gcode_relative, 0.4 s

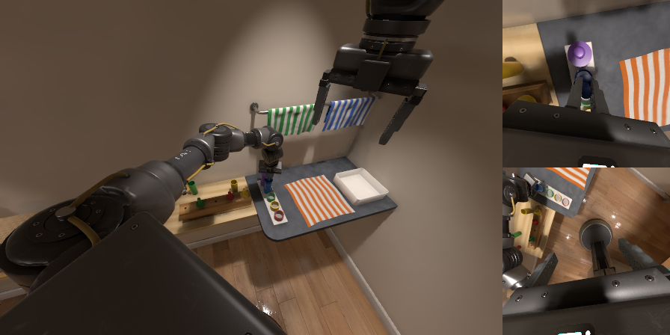R 454 56 618, 0 0 -100, 0 -100 0, 110. L 676 316 130, 23 12 -97, 47 -88 0, 15. Base. Head 35 44. Camera 118 47 779, 60 41 -69, 57 -82 0

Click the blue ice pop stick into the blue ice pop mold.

T2 G91 G1 X0.3 Y0.1 Z-6.1 A0.0 B0.0 C0.0 S0.0
